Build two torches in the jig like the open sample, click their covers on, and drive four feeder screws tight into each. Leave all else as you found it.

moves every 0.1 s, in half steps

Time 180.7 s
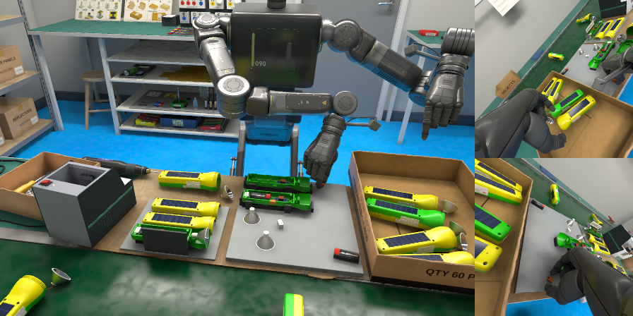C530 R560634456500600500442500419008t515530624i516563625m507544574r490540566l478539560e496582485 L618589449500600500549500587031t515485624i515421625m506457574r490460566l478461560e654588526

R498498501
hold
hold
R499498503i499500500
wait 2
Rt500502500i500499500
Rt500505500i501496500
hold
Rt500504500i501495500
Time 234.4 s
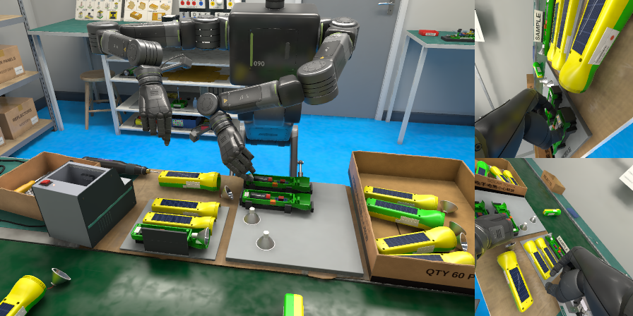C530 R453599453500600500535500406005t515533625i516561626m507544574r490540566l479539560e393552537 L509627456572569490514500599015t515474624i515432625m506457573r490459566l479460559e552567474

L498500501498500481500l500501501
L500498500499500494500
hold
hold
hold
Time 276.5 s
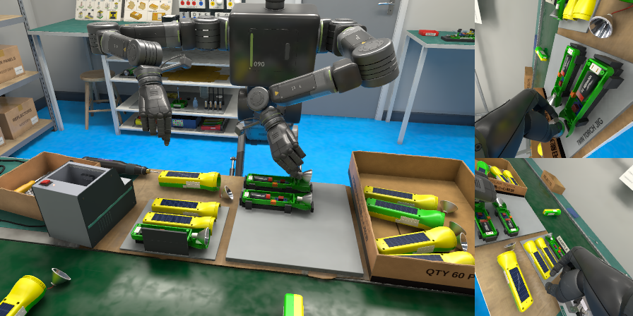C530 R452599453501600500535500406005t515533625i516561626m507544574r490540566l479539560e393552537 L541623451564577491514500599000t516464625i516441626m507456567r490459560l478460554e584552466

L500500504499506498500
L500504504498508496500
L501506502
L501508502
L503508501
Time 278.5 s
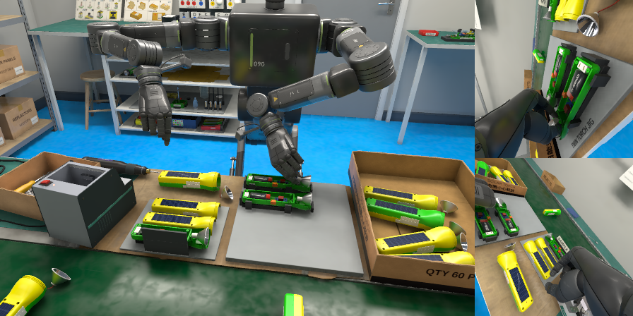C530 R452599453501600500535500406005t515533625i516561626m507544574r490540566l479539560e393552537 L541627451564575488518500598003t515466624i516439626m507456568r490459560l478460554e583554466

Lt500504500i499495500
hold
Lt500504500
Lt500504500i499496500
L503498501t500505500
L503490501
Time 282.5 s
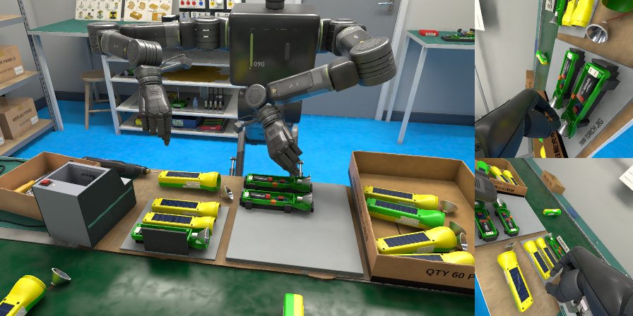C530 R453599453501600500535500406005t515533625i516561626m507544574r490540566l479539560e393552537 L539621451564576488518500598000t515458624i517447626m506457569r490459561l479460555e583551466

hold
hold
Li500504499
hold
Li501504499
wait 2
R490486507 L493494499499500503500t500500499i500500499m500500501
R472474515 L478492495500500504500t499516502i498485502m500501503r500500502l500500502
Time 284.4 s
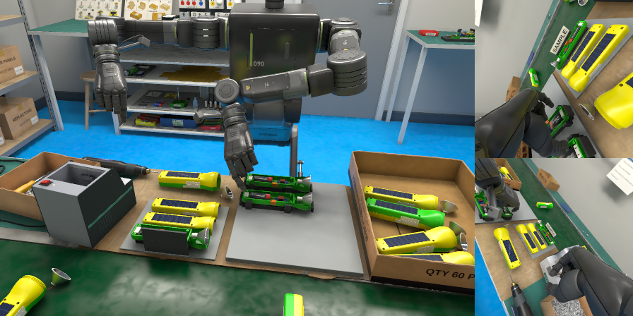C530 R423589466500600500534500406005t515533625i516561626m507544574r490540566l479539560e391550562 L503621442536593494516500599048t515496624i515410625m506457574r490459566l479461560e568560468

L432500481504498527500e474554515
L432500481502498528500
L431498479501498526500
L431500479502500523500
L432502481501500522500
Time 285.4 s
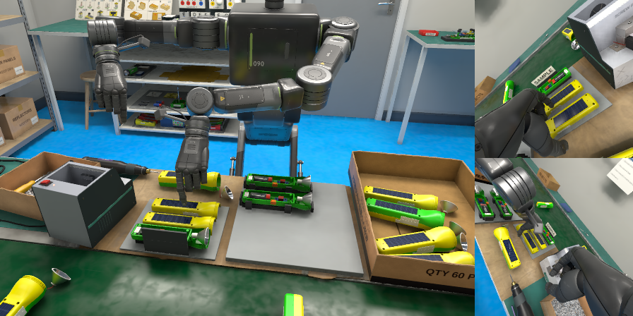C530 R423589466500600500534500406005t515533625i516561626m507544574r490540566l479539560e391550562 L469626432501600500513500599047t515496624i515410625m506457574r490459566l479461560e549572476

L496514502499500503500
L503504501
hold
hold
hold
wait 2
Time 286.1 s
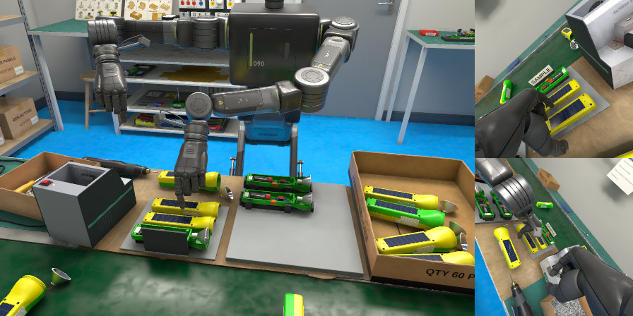C530 R423589466500600500534500406005t515533625i516561626m507544574r490540566l479539560e391550562 L468628432500600500513500599047t515496624i515410625m506457574r490459566l479461560e549573477

L503516501
L503532501
L503532501501500502500e496512506
L503520501e497504504
hold
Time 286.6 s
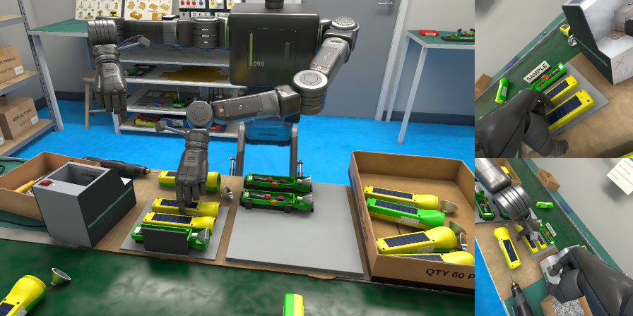C530 R423589466500600500534500406005t515533625i516561626m507544574r490540566l479539560e391550562 L468634432500600500513500599047t515496624i515410625m506457574r490459566l479461560e549575478

hold
hold
L502498504t500493501i500505500
hold
Li500505500
Lt500497500i500505500
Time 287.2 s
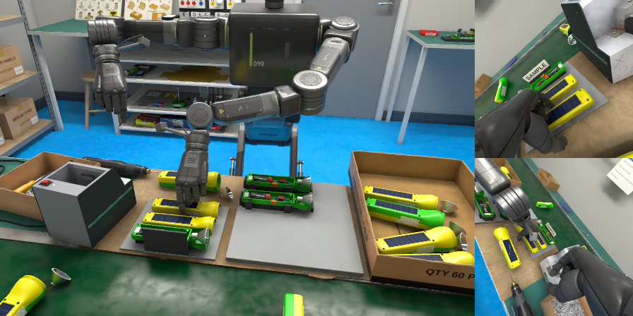C530 R423589466500600500534500406005t515533625i516561626m507544574r490540566l479539560e391550562 L468635432500600500513500599039t515490625i515415625m506457574r490459566l479461560e549576478

Li500505500
Lt500498500i500505500
L502496499t500497500i500505500
L501496497t500497500i500505500
L500496496t500497500i500505500
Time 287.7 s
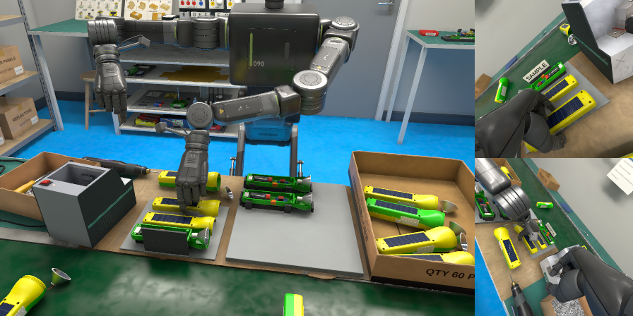C530 R423589466500600500534500406005t515533625i516561626m507544574r490540566l479539560e391550562 L468635432500600500513500599031t515486625i515423625m506457574r490459566l479461560e548575478

Lt501496500i500505500
L501498497t501496500i500505500
L501498497t500495500i500505500
L501498497t500495500i500505500
Lt500499500i500501500
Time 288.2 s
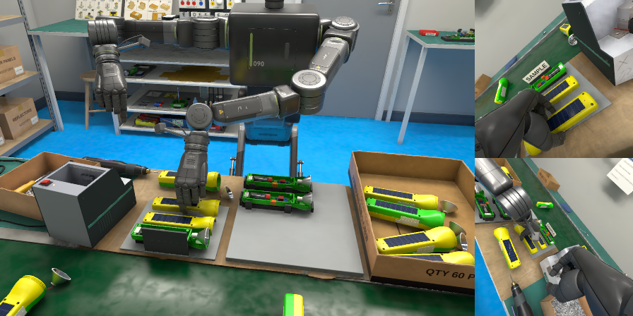C530 R423589466500600500534500406005t515533625i516561626m507544574r490540566l479539560e391550562 L468635430500600500513500599023t515481625i515429626m506457574r490459566l479461560e548575478

Lt501494499i501507499m500500499l500500499
Lt501487497i501513496m500500497r500500497l500500498
Lt501482496i502518495l501500497
L503486501m500500497r500500497
L503464501t501481496i502517496m500500497r500500497l501499497
L510436502m500500497
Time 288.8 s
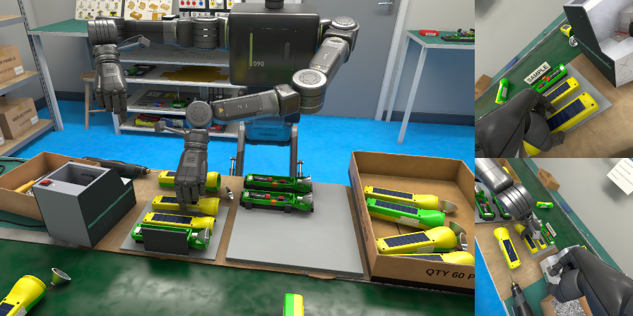C530 R423589466500600500534500406005t515533625i516561626m507544574r490540566l479539560e391550562 L468632430500600500513500599021t515480624i515431625m506456570r490459562l480461556e548574478

L521410503m500500497r500500497l500500498
L547406502m500500497r500500497l500500498e553458466
L580422505e581466462
L605454506m500500497r499499497l500499498e605482464
L618478507
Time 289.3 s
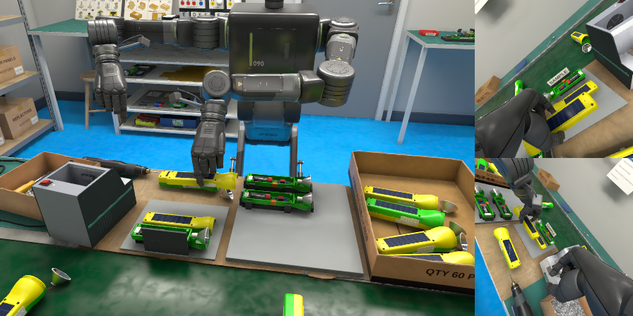C530 R423589466500600500534500406005t515533625i516561626m507544574r490540566l479539560e391550562 L482613431499600499513501599021t515480624i515430625m506456566r490459558l479460553e565566469

L620494506
L622498507m500499498r500499499l500499499
L622500507e615502501
L621504508e614498508
L613514506r500499499l500499499e605502517
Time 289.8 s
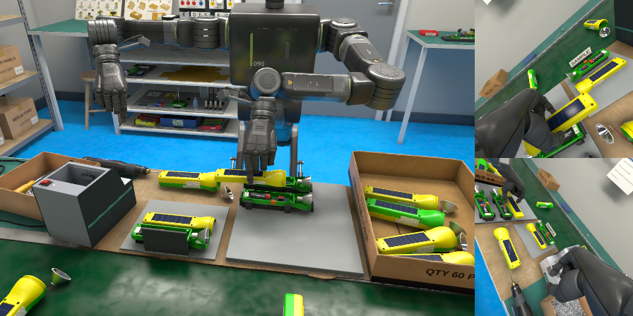C530 R423589466500600500534500406005t515533625i516561626m507544574r490540566l479539560e391550562 L512613432499600499513501599022t515480624i515430625m506455563r490458556l478459551e595567468

L596528506e588512523
L566540504e560518520
L535546504
L509536500
hold
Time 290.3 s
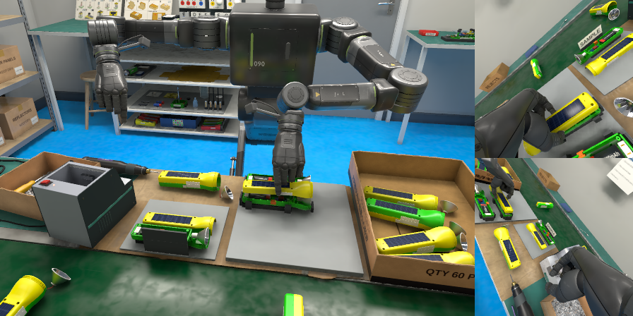C530 R423589466500600500534500406005t515533625i516561626m507544574r490540566l479539560e391550562 L526622433499600500514500599022t515480624i515430625m506455563r490457556l478458550e609572472

hold
R504496503
hold
hold
L501498502
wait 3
L503500501498502501500
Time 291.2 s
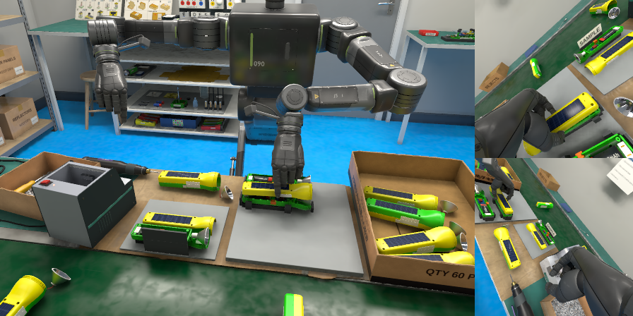C530 R423589466500600500534500406005t515533625i516561626m507544574r490540566l479539560e391550562 L526623433500600500513500599022t515480624i515430625m506455563r490457556l478458550e608572472

L504502498499504503500
L504504498501504502500
L504504498501502502500
L503504501
L503506501
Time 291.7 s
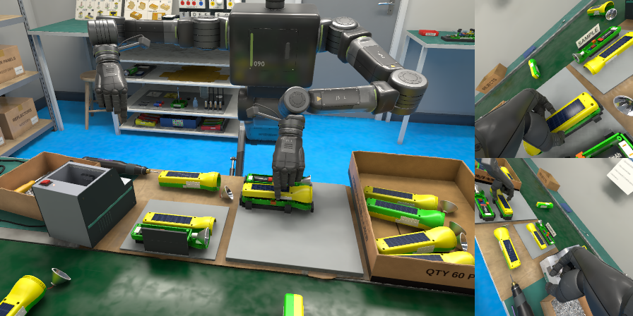C530 R423589466500600500534500406005t515533625i516561626m507544574r490540566l479539560e391550562 L526624432498600500516500599022t515480624i515430625m506455563r490457556l478458550e610573473

L501506502
L501506502
L501504502
hold
hold
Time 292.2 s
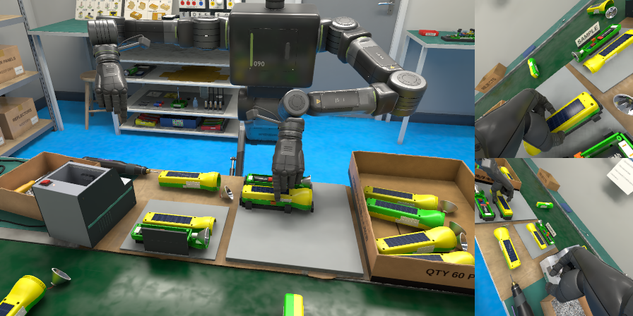C530 R423589466500600500534500406005t515533625i516561626m507544574r490540566l479539560e391550562 L526626432498600500516500599022t515481624i514430625m506455563r490457556l478458550e609574473

hold
Lt500491498i501509498
Lt500501500i500501500
Li500499500
Lt500501500i500498500
Lt500501500i500498500
Lt500502500i500498500
Lt500505500i500494500m500501504r500500503l500502503
Lt500503500m500502507r500501503l500501503
Lt500501500m500502507r500502507l501502506
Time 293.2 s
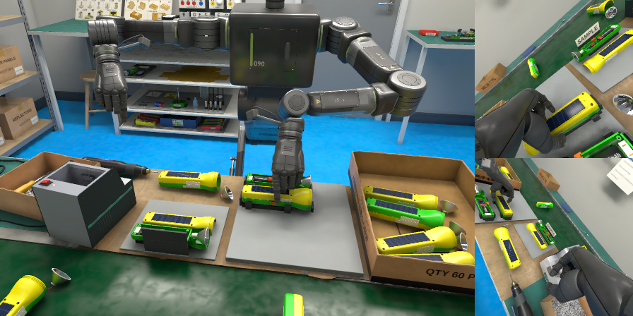C530 R423589466500600500534500406005t515533625i516561626m507544574r490540566l479539560e391550562 L526626432498600500516500599031t515486624i514423625m506457568r490458558l478459553e609574473

Li501499500m500500506r500501504l501501503
L503494501m500499505r500501503
L503488501t500499500r500500502l500500502
L503478501l500500503
L501470502r500500502l500500502
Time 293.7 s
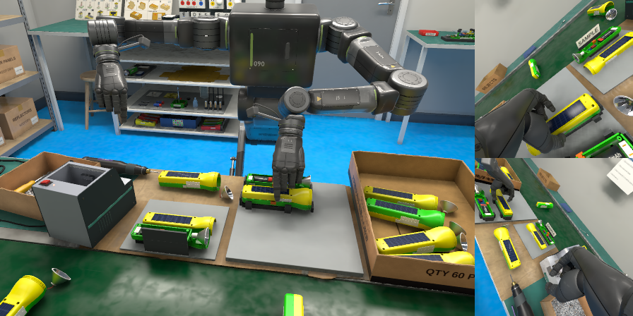C530 R423589466500600500534500406005t515533625i516561626m507544574r490540566l479539560e391550562 L526623432498600500516500599030t515485624i515422626m506457574r490459564l478461558e609573473

L501472502r500500502l500500502
hold
Ll501500501
Lr500500501
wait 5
L501496502t501495500i500505500
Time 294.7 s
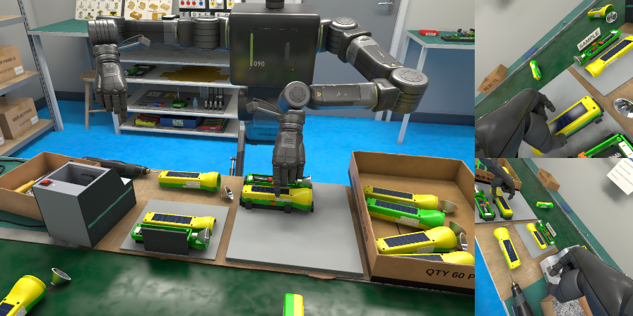C530 R423589466500600500534500406005t515533625i516561626m507544574r490540566l479539560e391550562 L526621432498600500516500599030t515485624i515422626m506457574r490459566l479461560e609572472

hold
L497494504t500495500i500505500
L495494503t500496500i500505500
L495496503t500496500i500505500
L495498503499500498500t500496500i500505500
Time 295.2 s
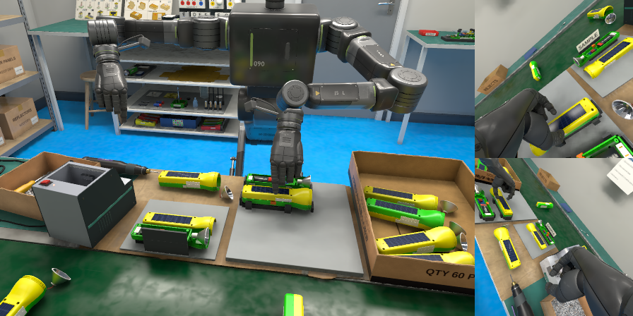C530 R423589466500600500534500406005t515533625i516561626m507544574r490540566l479539560e391550562 L525620432498600500516500599018t515477624i515431626m506457574r490459566l479461560e608571472

L495498503t500496500i500505500
L493496503t500496500i500505500
L493498503t500496500i500506500
L493498503t500496500i500506500
L495498503t499495500i500506500
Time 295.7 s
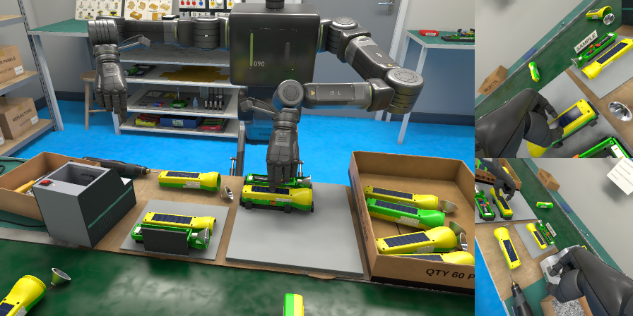C530 R423589466500600500534500406005t515533625i516561626m507544574r490540566l479539560e391550562 L523620433499600500516500599008t515471624i516439626m506457574r490459566l479461560e606572471

L495498503t500495500i501506500
L495498503499500498500t500495500i501506500
L495498503t500495500i501506500e491492495
L496498502t500495500i501506499
L498498501t500495500i500504499
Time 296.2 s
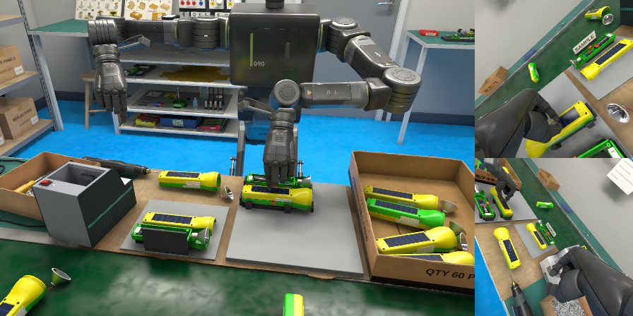C530 R423589466500600500534500406005t515533625i516561626m507544574r490540566l479539560e391550562 L521620433500600499516501599000t515464625i517448625m506457574r490459566l479461560e604571471

L499502503t500495500
L501504502t500495500
Lt500498499
L503500501t501491497i502509497m500500499r500500499l500500499
Lt501489496i502512496m500500497r500500497l500500497
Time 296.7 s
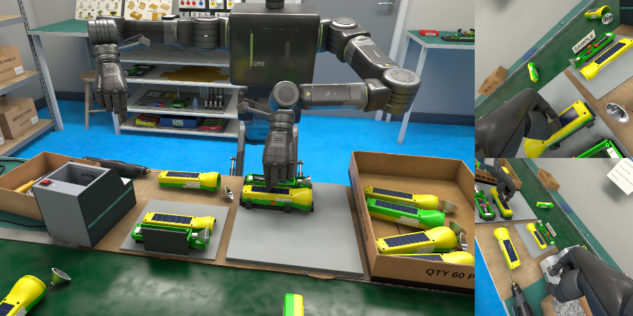C530 R423589466500600500534500406005t515533625i516561626m507544574r490540566l479539560e391550562 L521621433500600499516501599000t515460624i517449625m506456573r490459565l479461559e604571471

Ll501500497
Lt500496499i500504499m500500497r500500497
L503500501i501504499m500500497r500500497l500500498
L503506501m500500497l500500498
L501512502i501504499r500499498l500499498
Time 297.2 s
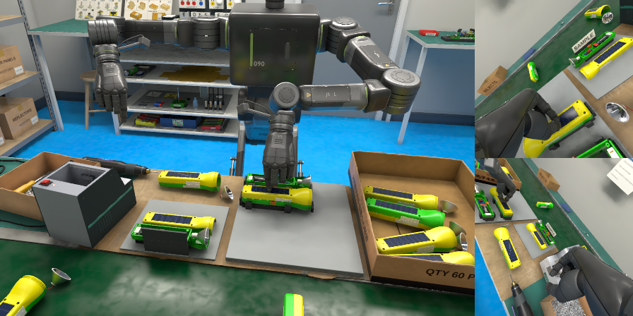C530 R423589466500600500534500406005t515533625i516561626m507544574r490540566l479539560e391550562 L521622433500600499516501599000t515461625i517450625m506456568r490460561l479460555e604572471

L501512502
L501518502t502486494i502513494
L503522501t503476489i504523489m500500499
Lt504472486i505526485m500500497r499499498l500500498
L504520500502500499500t505473487i505525486
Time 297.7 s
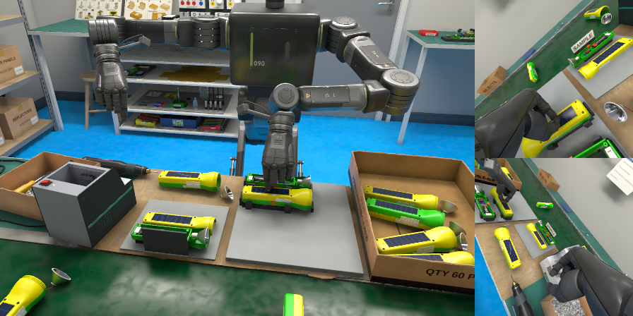C530 R423589467500600500534500406005t515533625i516561626m507544574r490540566l479539560e391550562 L520622434500600499516501599000t512459623i517452625m506456566r490458559l479459553e604572471

Lm500500497r500499497
Lm500499498l500499498
Lt506473488m500499498r500499498
L501500497500500500500
L504498498i505525487
L505494497500500500500
